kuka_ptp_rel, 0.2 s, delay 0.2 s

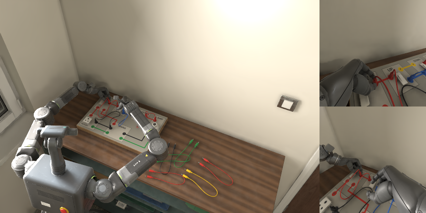R joints 116 38 -96 90 89 -42 67, 635 -52 991, 1 62 -79, 100 4 5, 12, tips 15 28 124, 15 66 126, 7 43 74, -10 41 66, -21 39 60. L joints 100 18 -86 37 119 -53 9, 743 74 900, -17 -60 -78, -97 22 4, 0, tips 9 -35 124, 17 -55 126, 7 -46 62, -10 -43 56, -22 -42 51. Torso joints 169. Base. Camera -502 -650 2364, 65 19 -74, 29 -96 2

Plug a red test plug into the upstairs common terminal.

R: PTP_REL {A1 -0.04, A2 -0.05, A3 0.02, A4 -0.14, A5 0.08, A6 0.00, A7 -0.12}
R: GRIP(11.3)
L: PTP_REL {A1 -0.24, A2 -0.06, A3 0.09, A4 -0.09, A5 -0.06, A6 0.12, A7 -0.15}
